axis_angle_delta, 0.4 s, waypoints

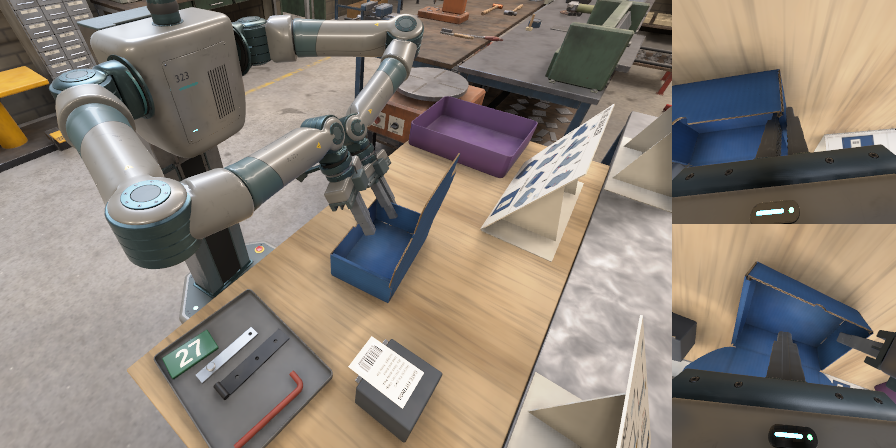R 616 -6 122, 39 14 -91, -31 95 2, 0. L 611 153 52, 58 2 -82, -3 100 0, 9. Base. Camera 866 -519 694, -40 59 -70, 83 55 -1

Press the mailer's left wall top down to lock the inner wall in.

right position: 3.6 12.3 -0.3; rotation: -0.01 0.58 0.81 13.9
left position: 0.0 0.0 -0.4; rotation: -0.09 1.00 0.03 0.2; gripper: 0.8
base: 0.0 0.0 0.0
